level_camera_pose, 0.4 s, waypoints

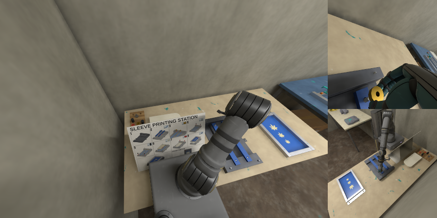R 455 653 436, 0 100 -1, 75 0 67, 19, tips 13 21 104, 18 55 105, 4 51 104. Base. Camera 735, 0 77 64, 100 0 0
R614663359500600499575500567019t500500500i500500500m500500500 B500500500

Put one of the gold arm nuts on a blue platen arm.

R614668359500600499575500567004t501508498i500494499m499498499
